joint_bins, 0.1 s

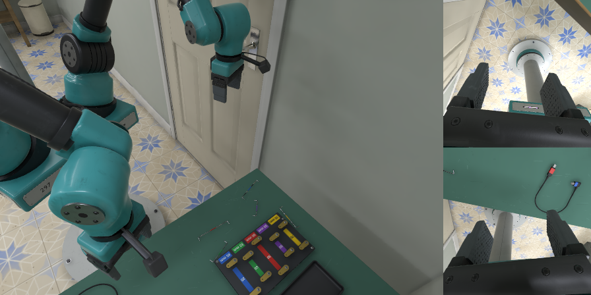R joints -10 31 112 -28 45 29, 580 -222 178, -1 0 -100, 3 -100 0, 76. L joints -8 21 119 -27 46 27, 522 268 219, 0 -2 -100, -1 -100 2, 73. Camera 827 -322 657, -33 62 -71, 87 49 1

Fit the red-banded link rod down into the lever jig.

125 133 125 129 130 118 97 127 134 122 136 126 122 89
